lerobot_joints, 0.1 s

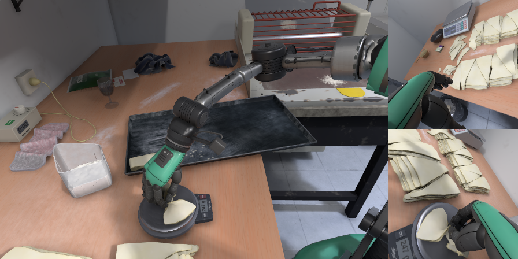R joints 35 77 -29 94 71 -55 12, 537 -462 896, -2 -1 -100, 100 0 -2, 0, tips 18 52 118, 20 63 126, 4 61 123, -12 58 122, -28 88 110. L joints 108 17 -80 85 -115 90 -114, 568 -25 1103, 0 0 -100, -100 0 0, 96, tips 15 12 123, 21 -106 124, 4 -106 125, -13 -107 122, -28 -104 102. Torso joints 239. Camera 720 -113 1388, -50 -62 -60, -75 66 -7
{"right_j1.pos": 35.2, "right_j2.pos": 76.9, "right_j3.pos": -28.8, "right_j4.pos": 93.7, "right_j5.pos": 70.6, "right_j6.pos": -55.0, "right_j7.pos": 12.3, "right_grip.pos": 0, "right_thumb_x.pos": 17.5, "right_thumb_y.pos": 52.0, "right_thumb_z.pos": 118.0, "right_index_x.pos": 20.0, "right_index_y.pos": 63.4, "right_index_z.pos": 126.1, "right_middle_x.pos": 4.4, "right_middle_y.pos": 61.3, "right_middle_z.pos": 123.2, "right_ring_x.pos": -12.3, "right_ring_y.pos": 58.0, "right_ring_z.pos": 122.0, "right_little_x.pos": -28.0, "right_little_y.pos": 88.2, "right_little_z.pos": 109.6, "left_j1.pos": 108.3, "left_j2.pos": 17.1, "left_j3.pos": -80.1, "left_j4.pos": 85.4, "left_j5.pos": -115.0, "left_j6.pos": 89.6, "left_j7.pos": -113.7, "left_grip.pos": 100, "left_thumb_x.pos": 15.0, "left_thumb_y.pos": 12.0, "left_thumb_z.pos": 123.1, "left_index_x.pos": 21.1, "left_index_y.pos": -105.6, "left_index_z.pos": 124.2, "left_middle_x.pos": 4.0, "left_middle_y.pos": -106.2, "left_middle_z.pos": 125.3, "left_ring_x.pos": -12.6, "left_ring_y.pos": -106.9, "left_ring_z.pos": 121.5, "left_little_x.pos": -28.1, "left_little_y.pos": -104.4, "left_little_z.pos": 102.2, "t1.pos": 238.6}

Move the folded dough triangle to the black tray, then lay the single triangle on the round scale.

{"right_j1.pos": 35.2, "right_j2.pos": 76.7, "right_j3.pos": -28.9, "right_j4.pos": 93.6, "right_j5.pos": 70.4, "right_j6.pos": -55.0, "right_j7.pos": 12.3, "right_grip.pos": 0, "right_thumb_x.pos": 19.2, "right_thumb_y.pos": 68.2, "right_thumb_z.pos": 107.9, "right_index_x.pos": 19.8, "right_index_y.pos": 39.9, "right_index_z.pos": 116.9, "right_middle_x.pos": 4.6, "right_middle_y.pos": 56.6, "right_middle_z.pos": 121.1, "right_ring_x.pos": -12.4, "right_ring_y.pos": 57.8, "right_ring_z.pos": 122.0, "right_little_x.pos": -27.7, "right_little_y.pos": 87.8, "right_little_z.pos": 109.9, "left_j1.pos": 108.3, "left_j2.pos": 17.0, "left_j3.pos": -80.1, "left_j4.pos": 85.3, "left_j5.pos": -115.0, "left_j6.pos": 89.6, "left_j7.pos": -113.8, "left_grip.pos": 100, "left_thumb_x.pos": 15.0, "left_thumb_y.pos": 12.0, "left_thumb_z.pos": 123.1, "left_index_x.pos": 21.1, "left_index_y.pos": -105.6, "left_index_z.pos": 124.2, "left_middle_x.pos": 4.0, "left_middle_y.pos": -106.2, "left_middle_z.pos": 125.3, "left_ring_x.pos": -12.6, "left_ring_y.pos": -106.9, "left_ring_z.pos": 121.5, "left_little_x.pos": -28.1, "left_little_y.pos": -104.4, "left_little_z.pos": 102.2, "t1.pos": 238.6}
